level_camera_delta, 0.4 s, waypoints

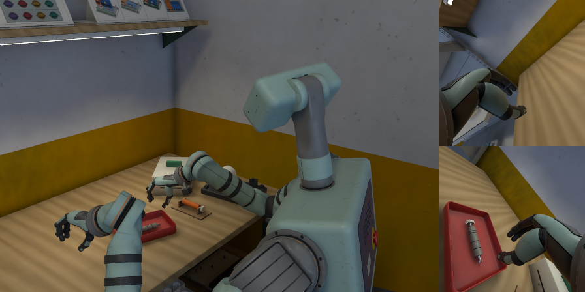R -188 609 1130, -28 96 10, -91 -29 30, 34, tips 13 16 104, 17 62 105, 4 62 105. L -326 525 781, -38 91 17, 83 42 -37, 34, tips 13 -16 104, 18 -62 105, 4 -63 105. Base. Camera 1502, 0 35 94, 100 -1 0

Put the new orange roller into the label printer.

R535494538499438500501t500499500i500500500m500500500 L500500500500500500501t500500500i500500500m500500500 B500500500
